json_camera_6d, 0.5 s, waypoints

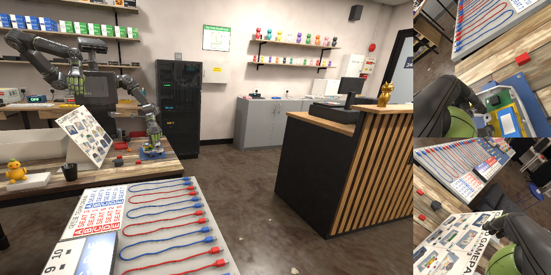R -716 -263 1105, -4 95 32, 41 31 -86, 96, tips 15 -12 123, 21 106 124, 4 106 125, -13 107 122, -28 104 102. L -333 41 1197, -4 94 34, -53 -31 79, 9, tips 15 -30 124, 15 -63 125, 6 -44 74, -10 -40 66, -22 -39 59. Base. Camera 1244, 4 -95 -32
{"right": {"position": [-0.716, -0.263, 1.105], "rotation": [0.911, -0.096, 0.402, 0.411, 0.312, -0.857], "gripper": 0.096, "thumb": [0.015, -0.012, 0.123], "index": [0.021, 0.106, 0.124], "middle": [0.004, 0.106, 0.125], "ring": [-0.013, 0.107, 0.122], "little": [-0.028, 0.104, 0.102]}, "left": {"position": [-0.333, 0.041, 1.197], "rotation": [-0.844, 0.152, -0.514, -0.535, -0.305, 0.788], "gripper": 0.009, "thumb": [0.015, -0.030, 0.124], "index": [0.015, -0.063, 0.125], "middle": [0.006, -0.044, 0.074], "ring": [-0.010, -0.040, 0.066], "little": [-0.022, -0.039, 0.059]}, "base": [0.000, 0.000, 0.000]}

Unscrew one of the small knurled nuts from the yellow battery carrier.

{"right": {"position": [-0.715, -0.263, 1.105], "rotation": [0.911, -0.096, 0.402, 0.411, 0.312, -0.857], "gripper": 0.096, "thumb": [0.015, -0.012, 0.123], "index": [0.021, 0.106, 0.124], "middle": [0.004, 0.106, 0.125], "ring": [-0.013, 0.107, 0.122], "little": [-0.028, 0.104, 0.102]}, "left": {"position": [-0.334, 0.042, 1.192], "rotation": [-0.973, -0.110, 0.204, 0.229, -0.318, 0.920], "gripper": 0.000, "thumb": [0.016, -0.045, 0.120], "index": [0.017, -0.050, 0.121], "middle": [0.006, -0.044, 0.071], "ring": [-0.010, -0.040, 0.063], "little": [-0.021, -0.039, 0.056]}, "base": [0.000, 0.000, 0.000]}
